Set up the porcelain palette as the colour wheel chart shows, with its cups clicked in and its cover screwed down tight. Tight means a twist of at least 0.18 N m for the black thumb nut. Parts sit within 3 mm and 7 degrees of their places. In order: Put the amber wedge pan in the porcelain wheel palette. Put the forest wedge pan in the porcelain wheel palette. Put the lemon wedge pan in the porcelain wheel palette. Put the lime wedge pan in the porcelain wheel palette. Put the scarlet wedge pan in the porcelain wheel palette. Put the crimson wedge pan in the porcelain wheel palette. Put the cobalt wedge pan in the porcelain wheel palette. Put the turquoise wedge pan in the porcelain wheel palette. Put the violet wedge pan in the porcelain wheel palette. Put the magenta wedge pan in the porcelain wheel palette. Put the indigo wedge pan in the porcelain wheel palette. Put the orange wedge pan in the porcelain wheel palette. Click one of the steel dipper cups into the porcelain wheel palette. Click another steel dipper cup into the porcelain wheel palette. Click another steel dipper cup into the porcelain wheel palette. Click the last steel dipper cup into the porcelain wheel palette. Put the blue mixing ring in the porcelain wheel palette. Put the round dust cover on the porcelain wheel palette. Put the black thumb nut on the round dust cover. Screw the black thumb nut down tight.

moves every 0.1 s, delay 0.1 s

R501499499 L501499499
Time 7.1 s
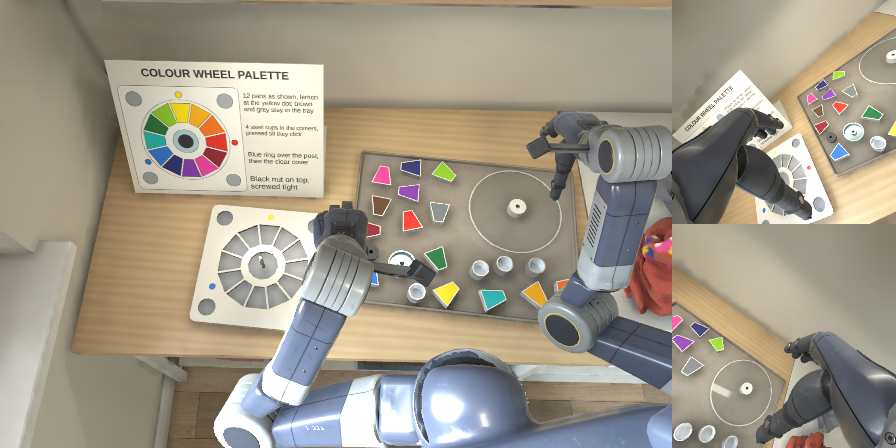C565 R594698365500600500506500600096t515488623i521606624m504606625r487607622l472604602e600714305 L511703326500600500493500400096t515512623i521394624m504394625r487393622l472396602e476712267

Rm500498500
Ri498500500m500481499r500489501l500498501
Ri496500500m500456485r500458494l502476507
Ri495500500m502445462r502437467l506446496
Rm502458456r503449447l507439468
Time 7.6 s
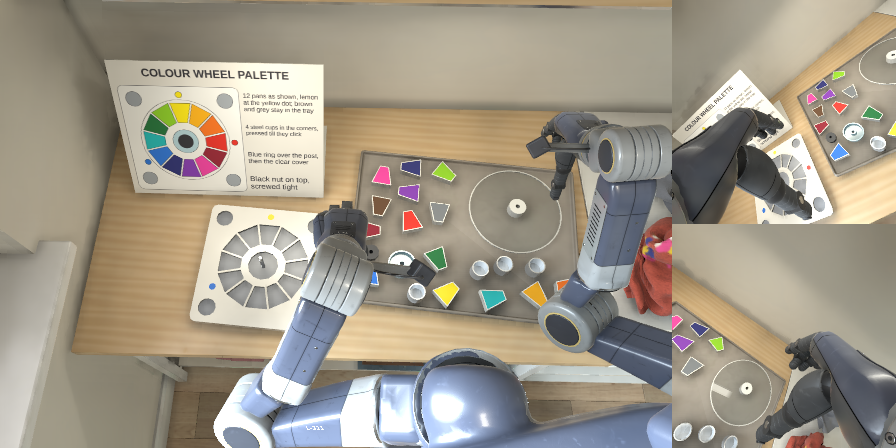C565 R594698365500600500506500600081t515488623i517606624m504562610r488563614l474577609e600714305 L511703326500600500493500400096t515512623i521394624m504394625r487393622l472396602e476712267

Ri498500500m502482469r502476456l505461455
Rr501496479l501489465
Rm500499494l500501483
Rt500501500i500499500m500500495r500501495
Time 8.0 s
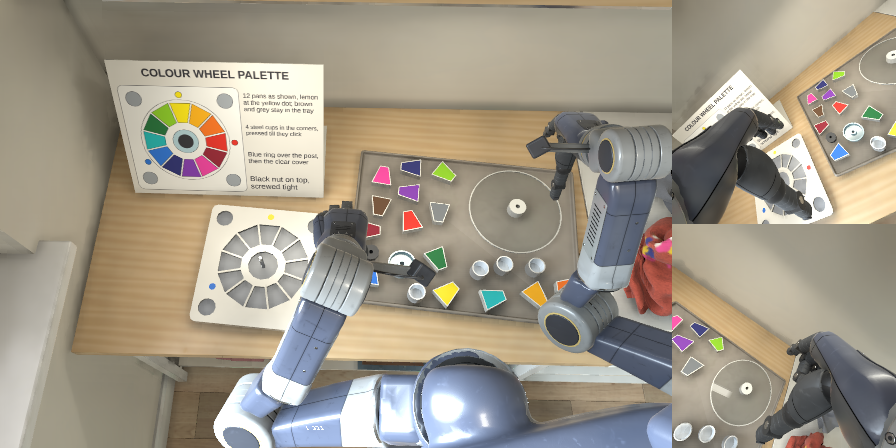C565 R594698365500600500506500600072t515488623i516605624m506544578r490539570l478539563e600714305 L511703326500600500493500400096t515512623i521394624m504394625r487393622l472396602e476712267

Rt500509501i500491501r500501496l501500497
Rt500513501i500488501
Rt500515501i500485501
Rt500513500i500486500
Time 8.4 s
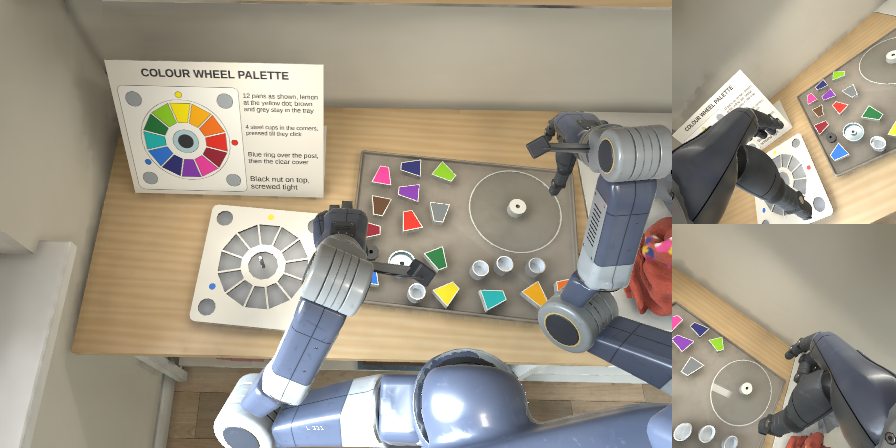C565 R594698365500600500506500600056t515498624i516595625m506544574r490540566l479539560e600714305 L511703326500600500493500400096t515512623i521394624m504394625r487393622l472396602e476712267

Rt500502500i500497500
Rt500515500i500486500m500500498r500500498l500500498
Rt500505500i500497500m501500500r500500499l500500499
Rt500515499i500485499m500500499r500500499l500500499
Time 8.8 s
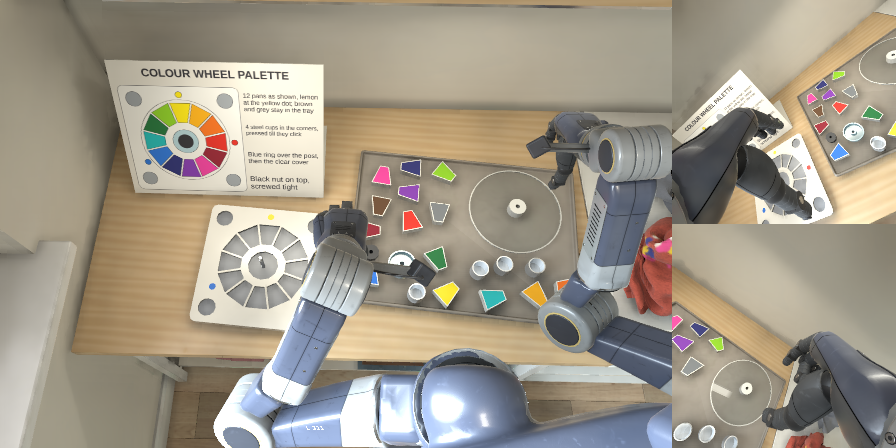C565 R594698365500600500506500600033t515513625i516579626m506544573r490540565l479539559e600714305 L511703326500600500493500400096t515512623i521394624m504394625r487393622l472396602e476712267

Rt500498500i500503500m500500501r500500501l500500501
hold
hold
hold
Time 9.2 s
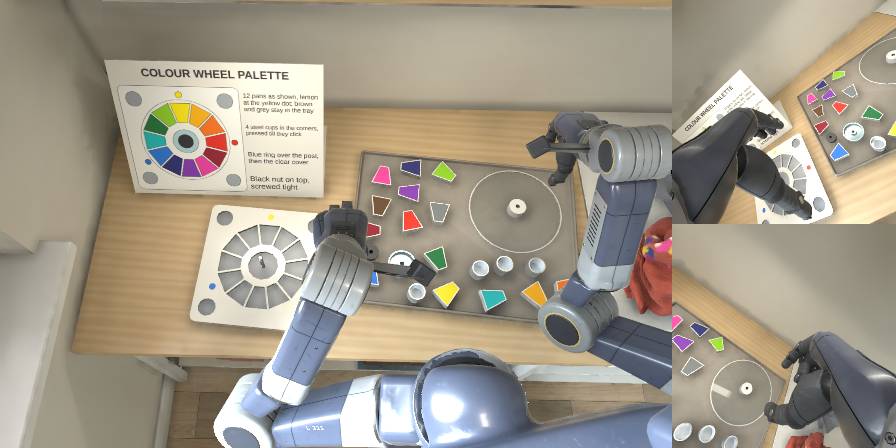C565 R594698365500600500506500600035t515513625i515581626m506544574r490540566l479539559e600714305 L511703326500600500493500400096t515512623i521394624m504394625r487393622l472396602e476712267

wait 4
R502499498
hold
hold
hold
B500503502
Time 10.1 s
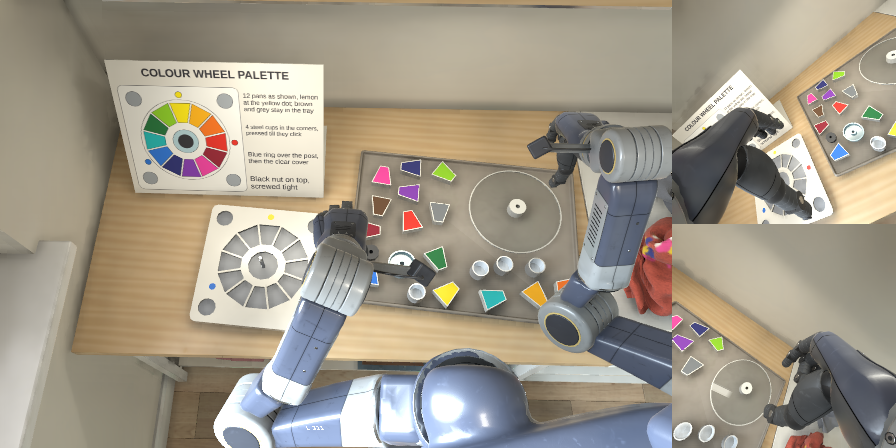C565 R594698365500600500506500600037t515511625i516582626m506544574r490540566l479539560e600714305 L511703326500600500493500400096t515512623i521394624m504394625r487393622l472396602e476712267

B500510508
B501520515
B501529522
B501538529
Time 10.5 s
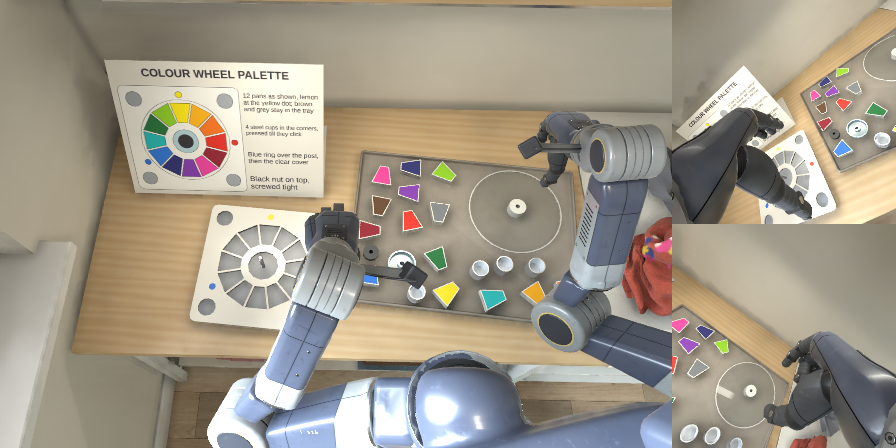C565 R585698365500600500503500600037t515511625i516582626m506544574r490540566l479539560e590714306 L504702324500600500497500400096t515512623i521394624m504394625r487393622l472396602e467712263

B501546535
B501552539
R500499498 B500556542
B500558544
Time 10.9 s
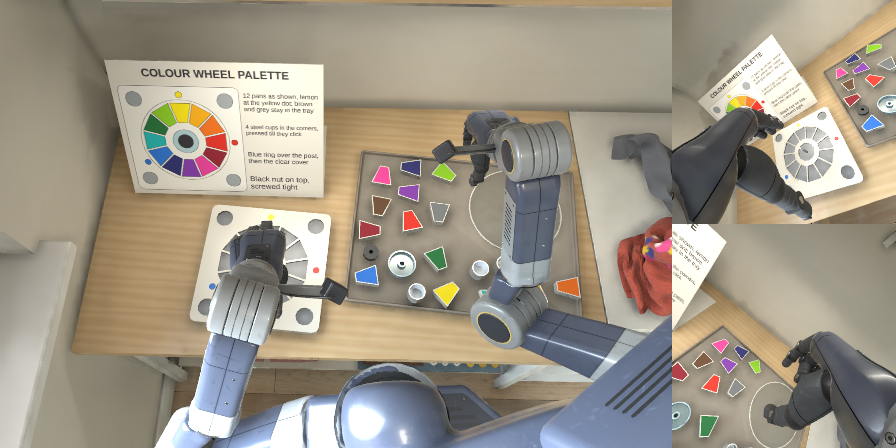C565 R556698366500600500494500600037t515511625i516582626m506544574r490540566l479539560e569714306 L478703317500600500506500400096t515512623i521394624m504394625r487393622l472396602e450712254

B500559545
B500558545
B501555543
B501551539
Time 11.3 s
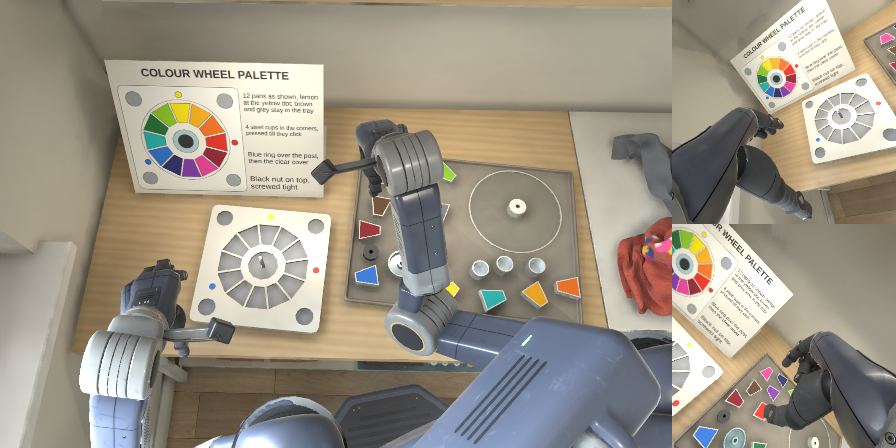C565 R508698359500600500479500598037t515511625i516582626m506544574r490540566l479539560e527714302 L439703299500600500521500402096t515512623i521394624m504394625r487393622l472396602e419712230

B501545534
B501538529
B501530523
B500520515
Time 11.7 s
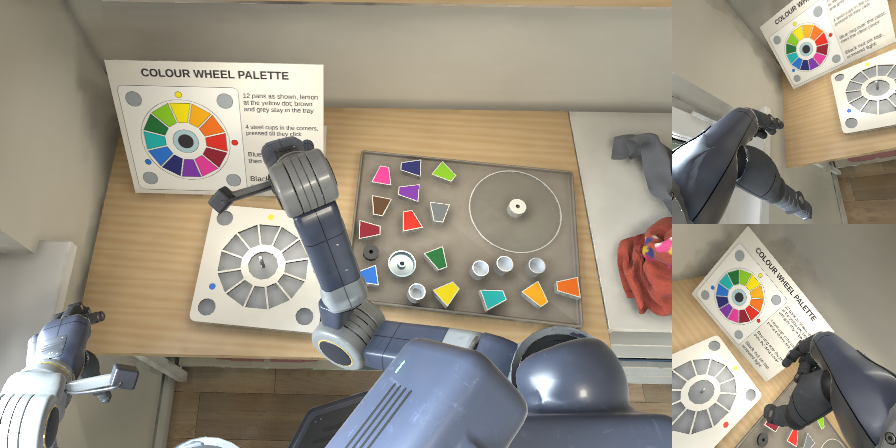C565 R481698352501600500470500595037t515511625i516582626m506544574r490540566l479539560e509714298 L417703286501600500530500405096t515512623i521394624m504394625r487393622l472396602e406712219

B500510508
hold
hold
hold
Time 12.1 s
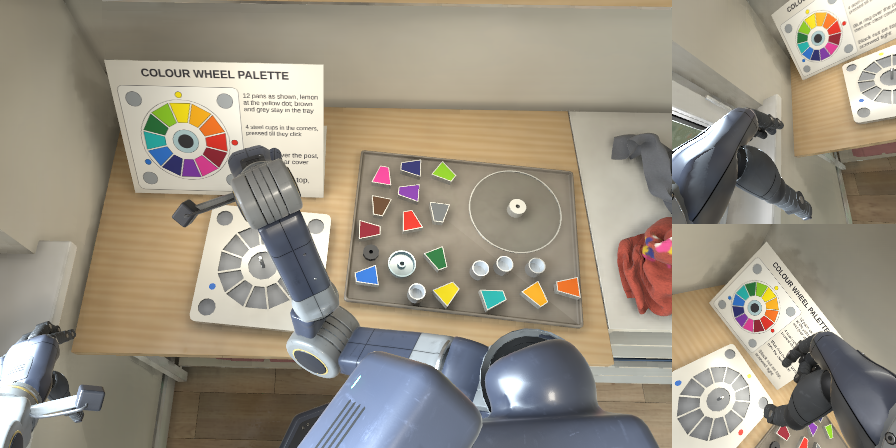C565 R473698349500600500467500595037t515511625i516582626m506544574r490540566l479539560e502714296 L411703281500600500533500405096t515512623i521394624m504394625r487393622l472396602e401712213

hold
hold
hold
hold
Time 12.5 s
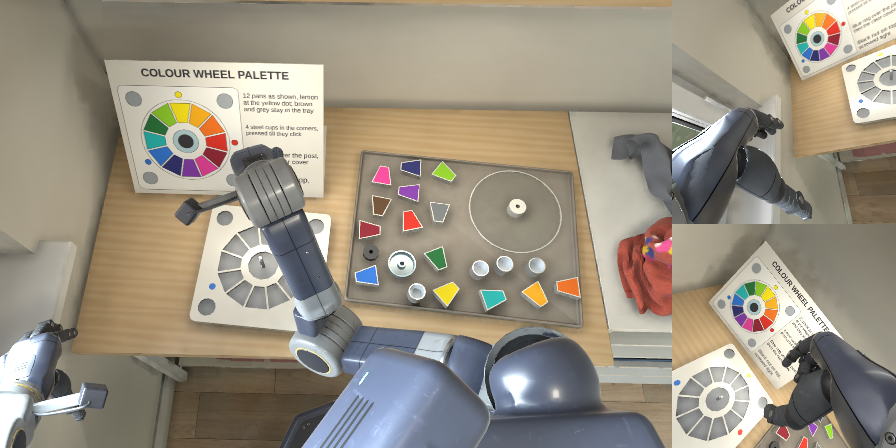C565 R473698349500600500467500595037t515511625i516582626m506544574r490540566l479539560e502714296 L411703281500600500532500405096t515512623i521394624m504394625r487393622l472396602e401712213

hold
R505502502
R508505506e500503496
R514510511e499504492
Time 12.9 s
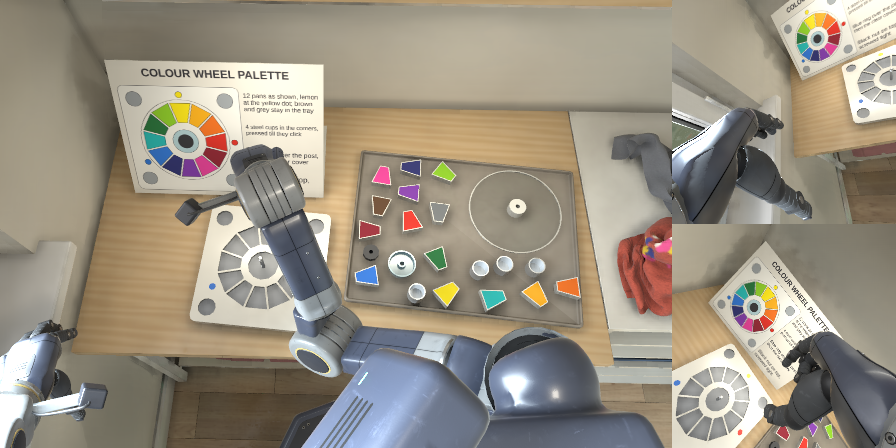C565 R474698350500600500467500595037t515511625i516582626m506544574r490540566l479539560e502715295 L411703281500600500532500405096t515512623i521394624m504394625r487393622l472396602e401712213

R520515515e499505489
R526520521e501507490
R531523525e506510498
R535526528e512515507
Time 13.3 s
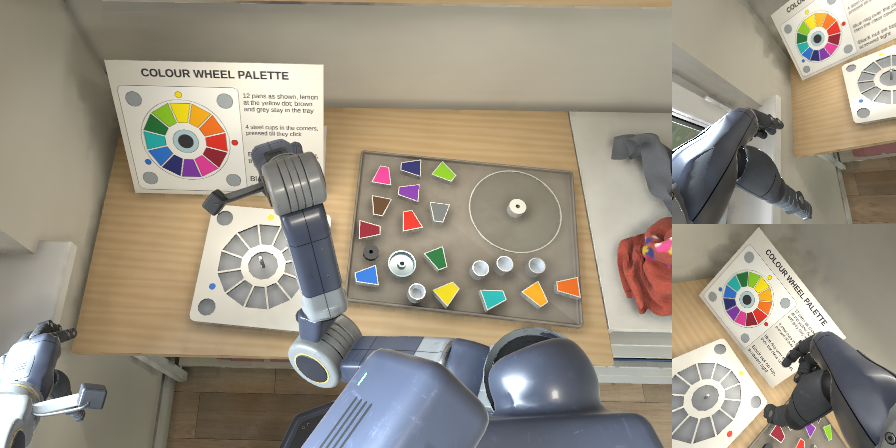C565 R483706358500600500467500594037t515511625i516582626m506544574r490540566l479539560e503718292 L411703281500600500532500405096t515512623i521394624m504394625r487393622l472396602e401712213

R536527529
R536527530
R536527530
R536528529
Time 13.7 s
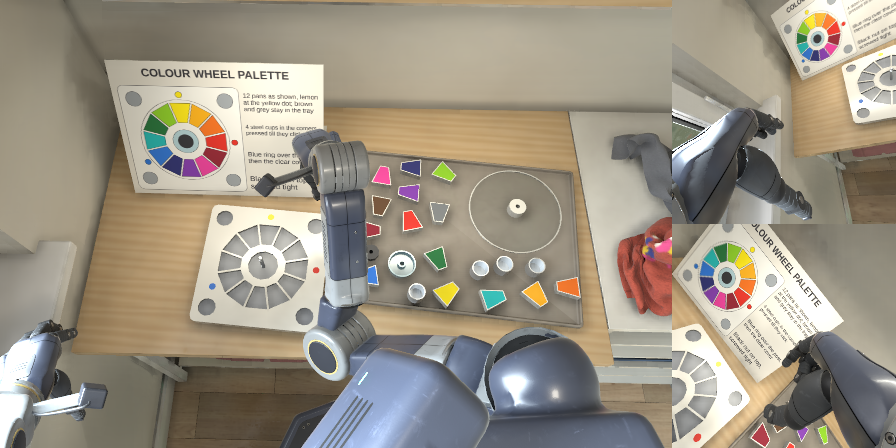C565 R498718371500600500467501594037t515511625i516582626m506544574r490540566l479539560e510724298 L411703281500600500532500405096t515512623i521394624m504394625r487393622l472396602e401712213

R536527529
R535526529
R532525527e513506511
R527521522
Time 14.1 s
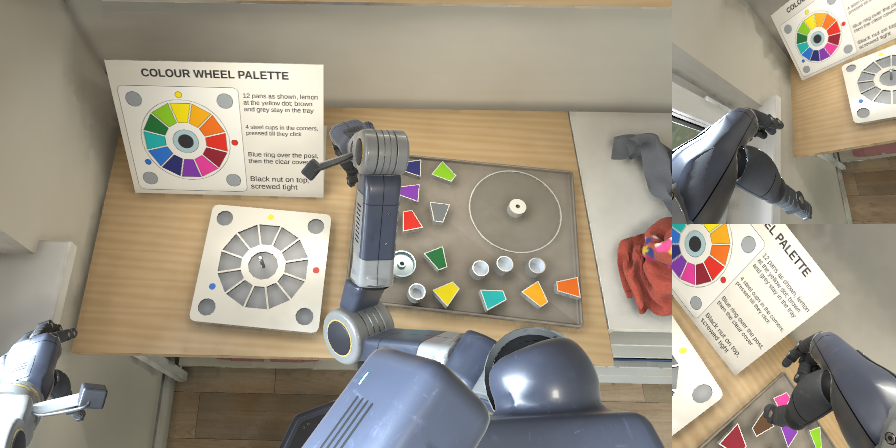C565 R511728382500600499467501594037t515511625i516582626m506544574r490540566l479539560e516728303 L411703281500600500532500405096t515512623i521394624m504394625r487393622l472396602e401712213

R522516517
R516511512
R511507508
R506504503
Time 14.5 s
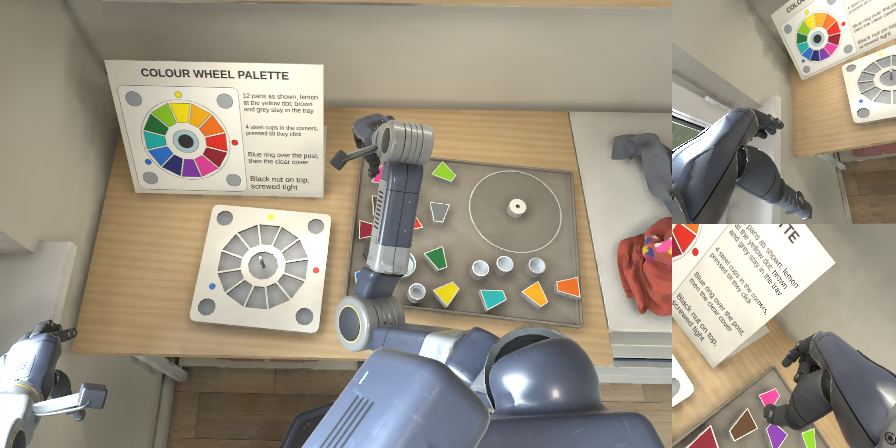C565 R521736391500600500467501594037t515511625i516582626m506544574r490540566l479539560e520729307 L411703281500600500532500405096t515512623i521394624m504394625r487393622l472396602e401712213

hold
hold
hold
hold
hold
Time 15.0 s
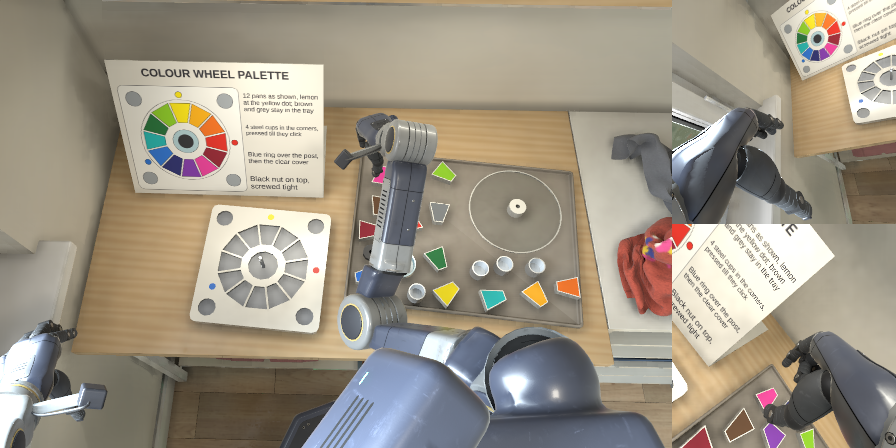C565 R521737392500600500467500595037t515511625i516582626m506544574r490540566l479539560e520729307 L411703281500600500532500405096t515512623i521394624m504394625r487393622l472396602e401712213

Re508504503
R501499500e517510505
Re522512506
Re522511506
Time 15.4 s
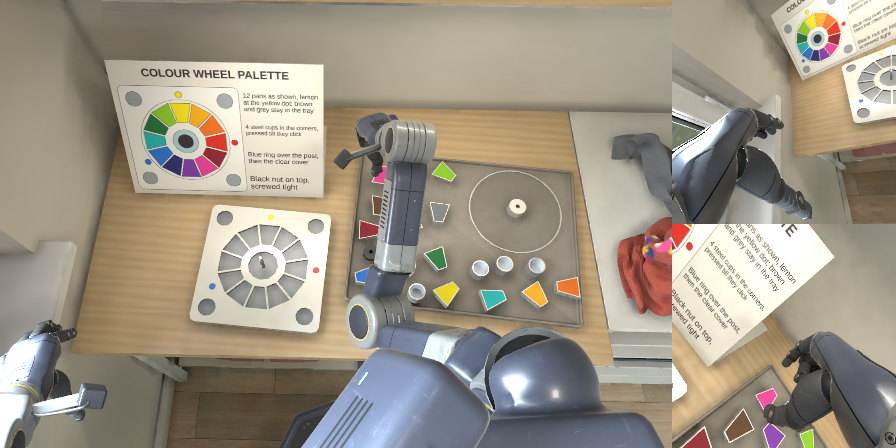C565 R521737392501600500467500595037t515511625i516582626m506544574r490540566l479539560e524732308 L411703281500600500532500405096t515512623i521394624m504394625r487393622l472396602e401712213

Re521509506
Re521508506
hold
R502500499
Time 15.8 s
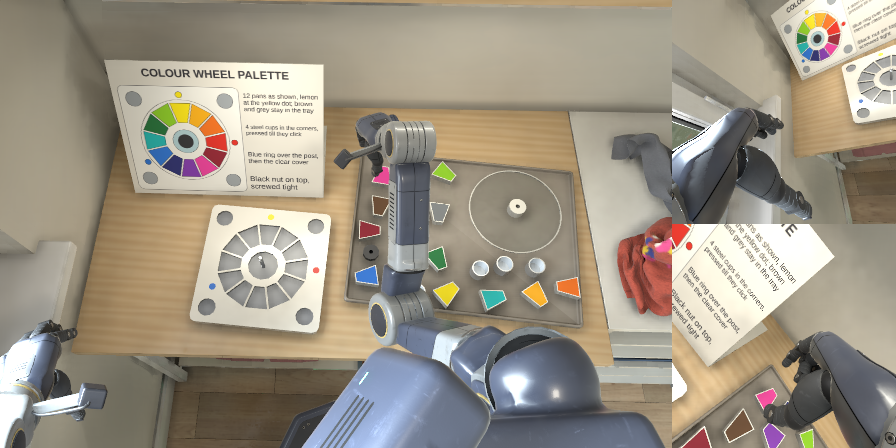C565 R522737392501600500467500595037t515511625i516582626m506544574r490540566l479539560e534736310 L411703281500600500532500405096t515512623i521394624m504394625r487393622l472396602e402713213

hold
hold
hold
R501498500501500501500e504501502
R501494502e508501505
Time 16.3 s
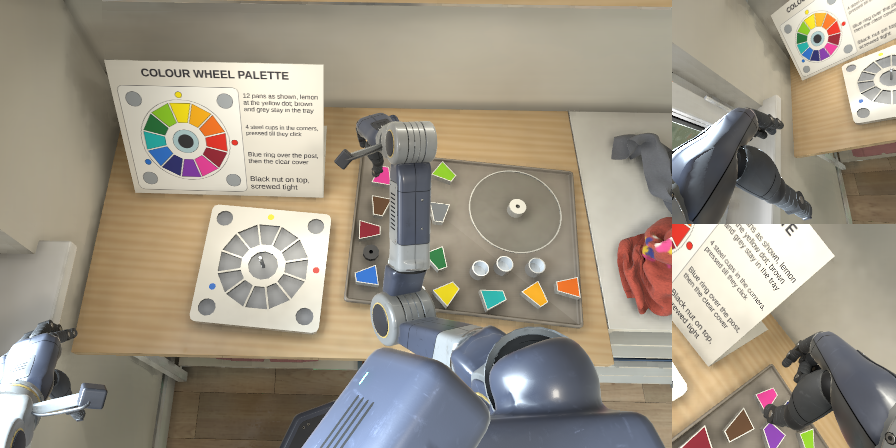C565 R521737392500600500467500595037t515511625i516582626m506544574r490540566l479539560e534736310 L411703281500600500532500405096t515512623i521394624m504394625r487393622l472396602e402713213

R501491504502500501500e511500508
R500489505503500501500e515500509
R499489505503500501500e520501510
R500491504503500501500e524501510
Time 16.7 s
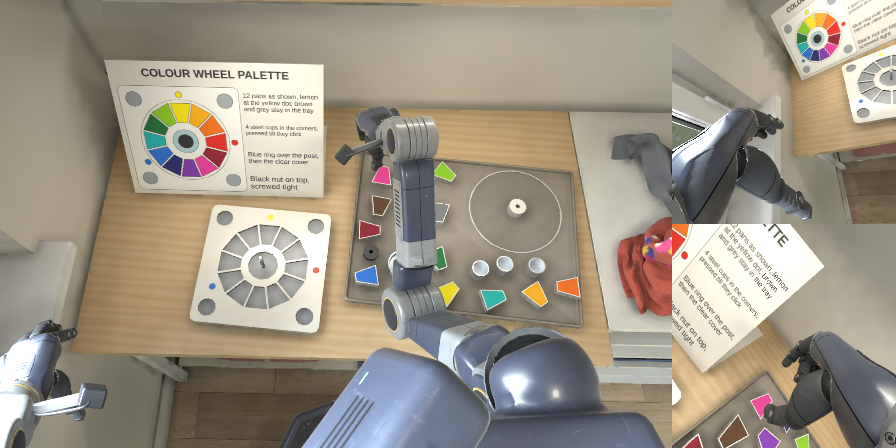C565 R521733394499600503467496594037t515511625i516582626m506544574r490540566l479539560e539736313 L411703281500600500532500405096t515512623i521394624m504394625r487393622l472396602e401712213

R500494502502500501500e526501510
Re528501509
R501502498e528500508
R501506496498500500500e528500506
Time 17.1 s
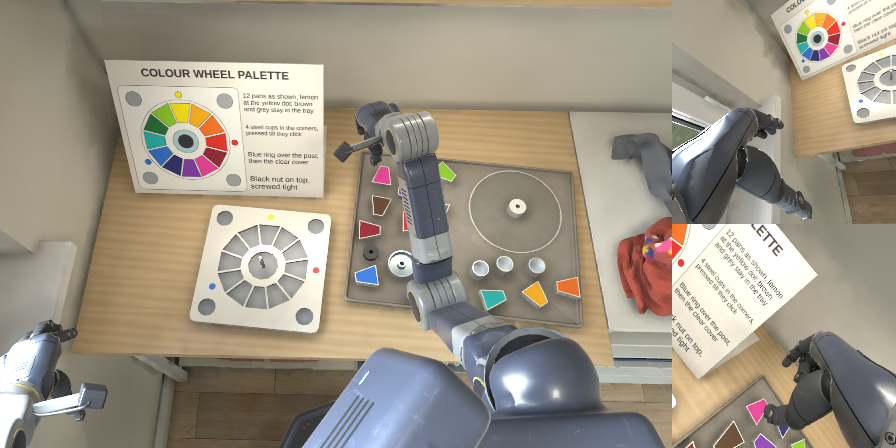C565 R521732395499600506467494594037t515511625i516582626m506544574r490540566l479539560e553737318 L411703281500600500532500405096t515512623i521394624m504394625r487393622l472396602e402713213

R502509494497500499500e525499505
R503510494497500499500e522499503
R503509494497500500500e518500501
R502507495498500500500e512500501
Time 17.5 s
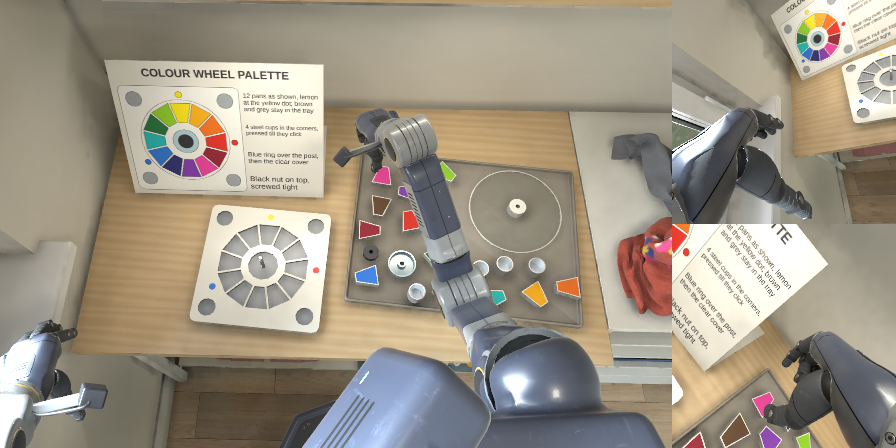C565 R521735393500600502468498595037t515511625i516582626m506544574r490540566l479539560e561737320 L411703281500600500532500405096t515512623i521394624m504394625r487393622l472396602e401712213

R502504497e507500501
R501501499499500500500e503499501
hold
hold
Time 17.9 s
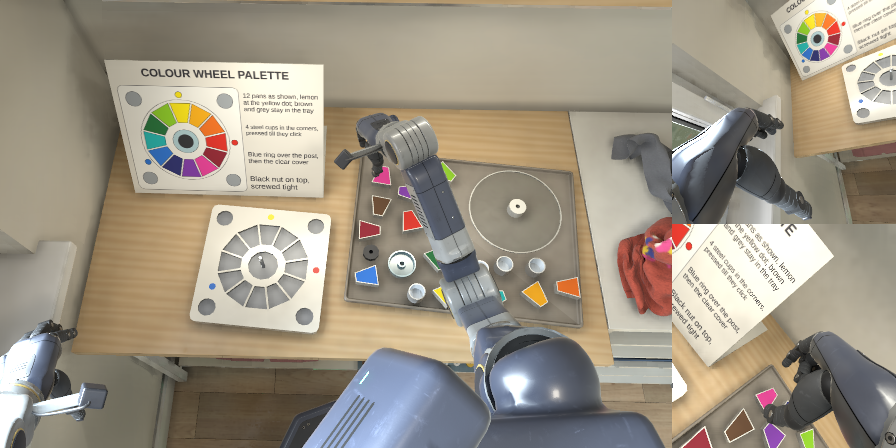C565 R521737392500600500468500595037t515511625i516582626m506544574r490540566l479539560e565737320 L411702281500600500532500405096t515512623i521394624m504394625r487393622l472396602e401712213

R501500499
hold
R501499499e513496504
Re525490509
Re530487510
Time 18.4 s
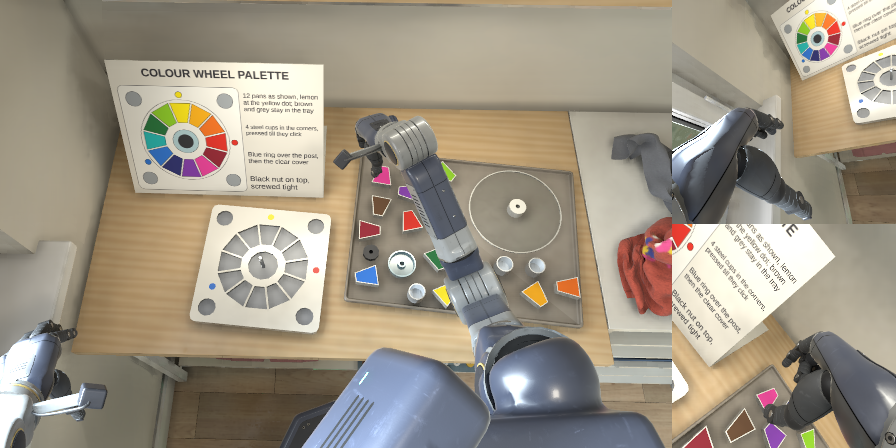C565 R521737392500600500468500595037t515511625i516582626m506544574r490540566l479539560e570734322 L411703281500600500532500405096t515512623i521394624m504394625r487393622l472396602e401712213

Re530484510
Re530482511
Re529479511
Re529476510
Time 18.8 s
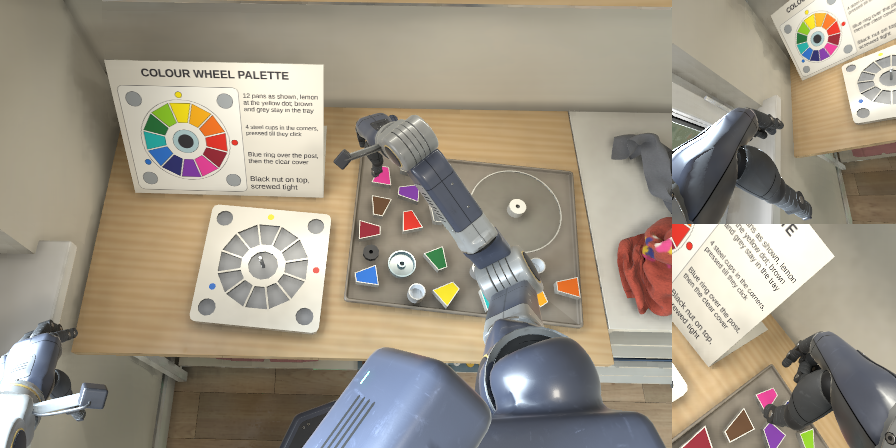C565 R521737392500600500468500595037t515511625i516582626m506544574r490540566l479539560e580729325 L411703281500600500532500405096t515512623i521394624m504394625r487393622l472396602e402713213

Re528472510
Re526470510
Re524467510
Re522465509
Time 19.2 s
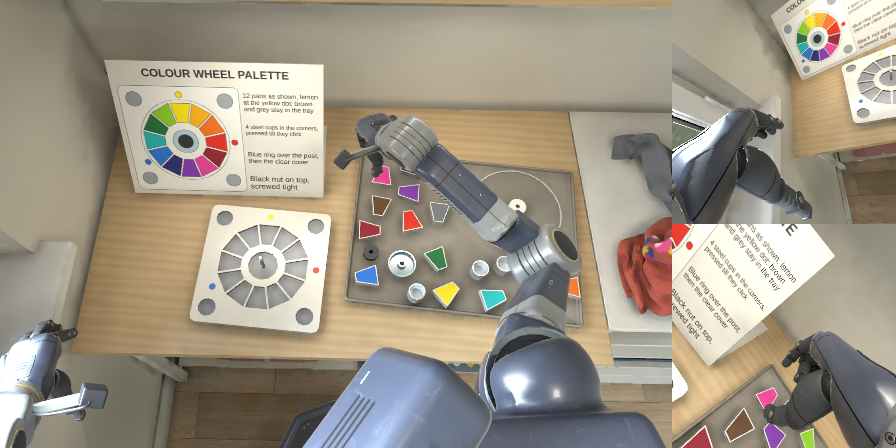C565 R521737392500600500468500595037t515511625i516582626m506544574r490540566l479539560e592717329 L411703281500600500532500405096t515512623i521394624m504394625r487393622l472396602e402713213

Re519461509
Re517458508
Re513457507
Re509455506
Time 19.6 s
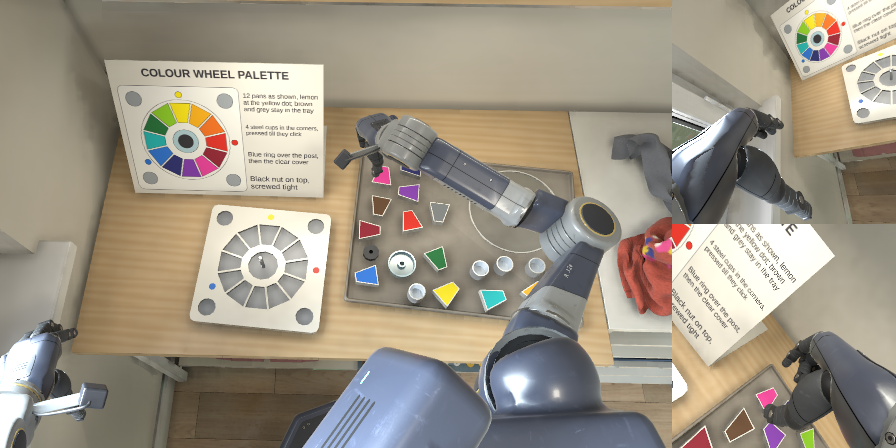C565 R521737392500600500468500595037t515511625i516582626m506544574r490540566l479539560e600700333 L411703281500600500532500405096t515512623i521394624m504394625r487393622l472396602e402713213

Re505454505
Re502453504
R500499499e496454503
Re494456501
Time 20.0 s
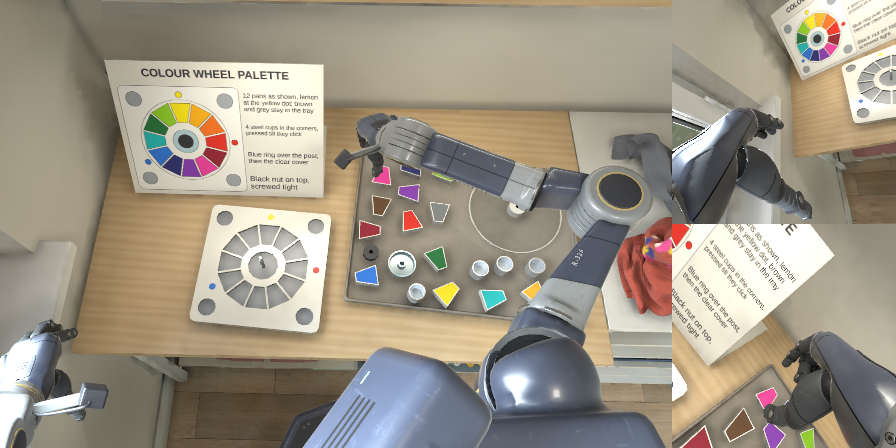C565 R521737392500600500468500595037t515511625i516582626m506544574r490540566l479539560e603675336 L411703281500600500532500405096t515512623i521394624m504394625r487393622l472396602e401712213

Re495472500
hold
hold
R506500496500497501500
